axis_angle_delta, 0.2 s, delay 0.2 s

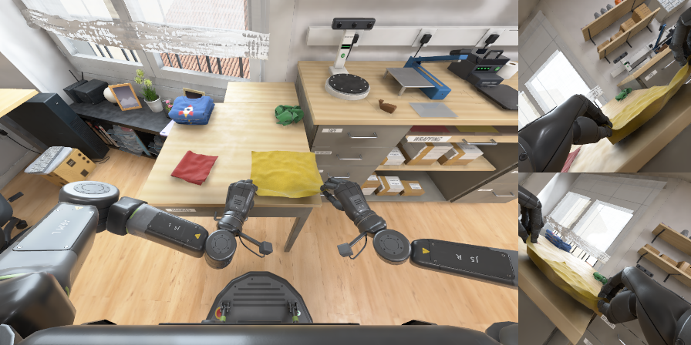R 404 -218 841, 65 24 -72, 68 25 69, 0, tips 16 42 122, 21 56 125, 4 56 125, -12 53 122, -27 54 109. L 407 19 841, 67 -18 -72, -69 19 -69, 0, tips 15 -42 126, 22 -52 126, 4 -49 126, -12 -47 122, -27 -49 110. Base. Head 0 49. Camera 104 -1 1337, 60 0 -80, 0 -100 0

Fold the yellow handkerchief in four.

right position: 3.3 -0.1 2.6; rotation: -0.35 0.94 -0.07 9.0; thumb: 0.0 0.3 -0.1; index: 0.0 -0.3 -0.1; middle: 0.0 0.0 0.0; ring: 0.0 0.0 0.0; little: 0.0 0.0 0.0
left position: 3.3 -0.1 2.6; rotation: 0.29 0.96 -0.06 8.7; thumb: 0.2 -1.7 -0.5; index: -0.2 1.1 -0.4; middle: 0.0 0.4 -0.2; ring: 0.0 0.0 0.0; little: -0.1 0.0 0.0
base: 0.0 0.0 0.0
